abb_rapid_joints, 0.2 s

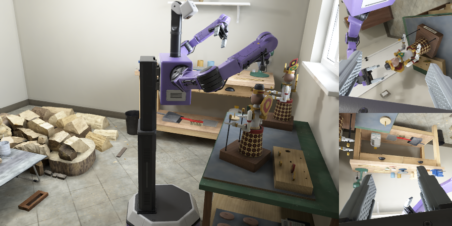R joints 137 76 71 106 121 93 93, 432 -218 517, 7 78 -62, -99 -2 -14, 61. L joints 122 68 98 94 27 -127 54, 364 226 600, -29 -77 -57, 60 32 -73, 94. Torso joints 768. Base. Camera -114 -1582 750, 8 94 -34, 100 -8 3
T_ROB_R: MoveAbsJ [137.4,75.8,70.8,106.3,120.7,93.3,93.2], vmax, fine, tool0;
T_ROB_R: g_MoveTo 60.8;
T_ROB_L: MoveAbsJ [121.6,68.2,97.9,94.0,27.0,-126.8,54.2], vmax, fine, tool0;
T_ROB_L: g_MoveTo 94.0;
Set_torso [768.1];
Set_base [0.0,0.0,0.0];

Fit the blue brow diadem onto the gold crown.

T_ROB_R: MoveAbsJ [137.5,75.2,70.3,103.5,119.2,96.5,90.7], vmax, fine, tool0;
